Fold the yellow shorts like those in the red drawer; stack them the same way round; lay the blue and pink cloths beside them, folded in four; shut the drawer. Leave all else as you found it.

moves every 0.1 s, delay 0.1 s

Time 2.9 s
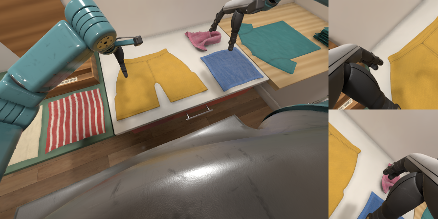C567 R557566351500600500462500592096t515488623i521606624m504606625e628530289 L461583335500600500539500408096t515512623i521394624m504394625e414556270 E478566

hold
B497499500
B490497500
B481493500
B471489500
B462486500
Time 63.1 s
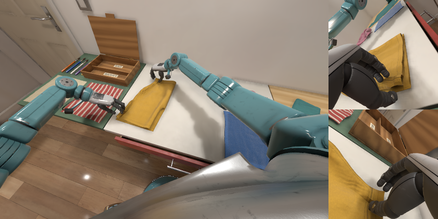C556 R490619392483598512420479556032t515523624i521570625m504570626e558572315 L442618327526597501404526494031t515476624i521430625m504430625e404567259 E480555

R506474496499510499500t500496500i500504500m500504500 L489478496499485506500
R508475495498511498500 L491474493499485506500
R510479494497512498500t500497500i500503500m500503500 L493474492499485505500t500501500i500499500
R511481494497513498500t500498500 L496476492498485505500e480483483
R513483493497514498500t500497500i500502500m500502500 L498477492497485504500t500502500i500498500m500498500e483482486
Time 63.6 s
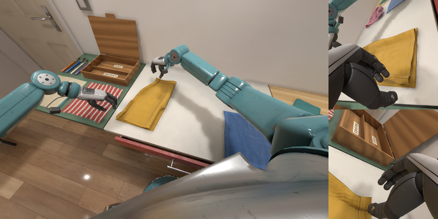C556 R493607391486598514431480570041t515519624i521575625m504575626e566572316 L436607325513599505407514467031t515476624i521430625m504430625e391562249 E480555

R515484493497515498500 L500477491497484504500
R516485492497515498500t500497500i500502500m500502500 L500478491497484504500t500503500i500498500m500497500
R517487491497514498500 L501479490498485504500
R517489491497513498500i500502500m500502500 L502480491498486503500i500498500m500498500
R517492492497512498500 L503483492497487503500
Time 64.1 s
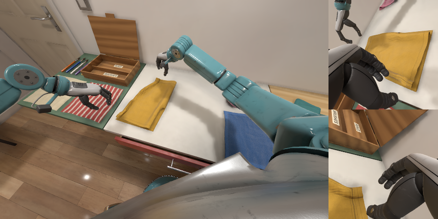C556 R501599386493599512451486586047t515516624i521577625m504578626e572571315 L436595320504600503419505442037t515479624i521428625m504427625e384553242 E480555

R514494493497510499500t500499500 L502486493498490502500t500501500i500498500
R511497495498507499500i500501500 L502490495499492502500i500499500
R507498497499504499500 L502494497499495501500
hold
hold
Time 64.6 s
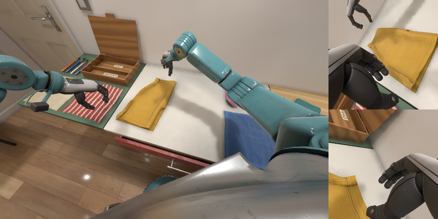C556 R508596383497600509465490593049t515515624i521579625m504579626e575571315 L437588317500600500430500429039t515480624i521426625m504426625e382549240 E480555

hold
R498500502499503500500 L500499500
R497501504498507500500
R495504507498511500500
R494507508497513499500
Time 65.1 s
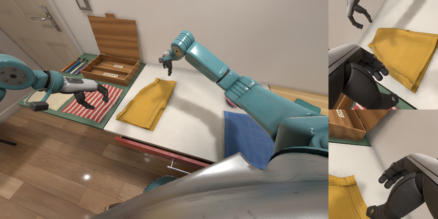C556 R508596384497600507472493596050t515515624i521579625m504579626e573571315 L437588317500600500430500429039t515480624i521426625m504426625e382549240 E480555

R494510508497514499500
R495512508497515500500
R496514507497515500500
R495516506497515500500
R496519505496515499500
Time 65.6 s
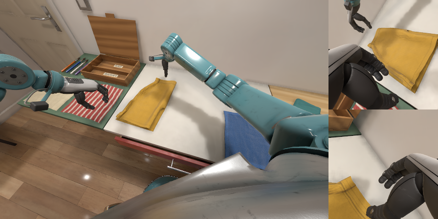C556 R505602388499600501497499600050t515515624i521579625m504579626e562570317 L437588317500600500430500429039t515480624i521426625m504426625e382549240 E480555

R496520504496515499500
R497521503497514500500
R498522502498512500500
R498523501499510500500
R498523500499507500500
